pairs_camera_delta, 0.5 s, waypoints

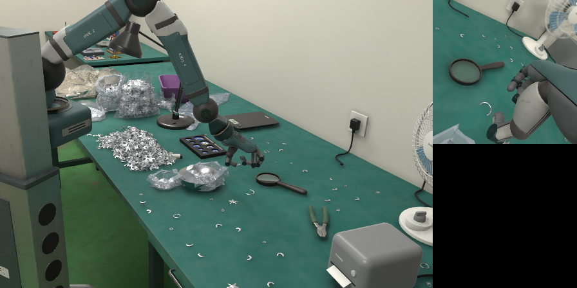R 87 77 1453, 2 85 52, 99 6 -13, 28, tips 16 17 106, 16 77 107, 6 44 74. Base. Camera 715, 5 -92 -39

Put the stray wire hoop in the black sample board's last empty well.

position x=+12 y=+19 z=-24 rotation rx=+5.2 ry=+9.5 rz=+4.0 grip=-1 thumb thumb_x=+0 thumb_y=+0 thumb_z=+0 index index_x=+0 index_y=+0 index_z=+0 middle middle_x=+0 middle_y=+0 middle_z=+0 | base forward=+0 left=+0 turn_left=+0.0
